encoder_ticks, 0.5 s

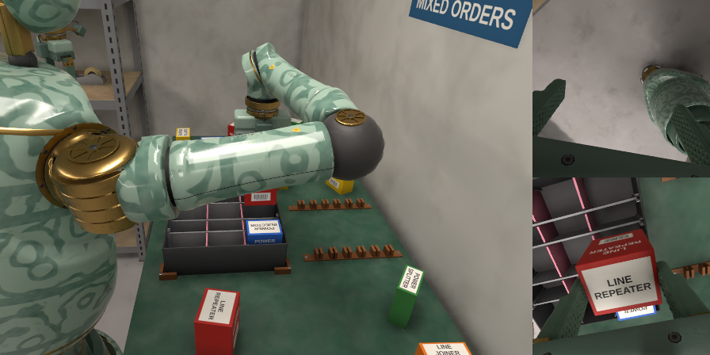R joints 113 44 -88 115 -119 118 -17, 461 -180 174, 0 -1 -100, 74 -67 1, 69. L joints 32 134 -23 120 152 -85 32, 339 461 231, 0 0 -100, 0 -100 0, 110. Torso joints 228. Base. Camera -82 -654 558, 67 56 -49, 66 -75 5
3339,2554,1047,3352,691,3391,1854,69,2410,3575,1782,3417,3783,1076,2416,110,228,0,0,2048

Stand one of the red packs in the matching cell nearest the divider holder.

3319,2558,1044,3358,683,3371,1863,64,2411,3574,1782,3417,3783,1076,2416,110,228,0,0,2048
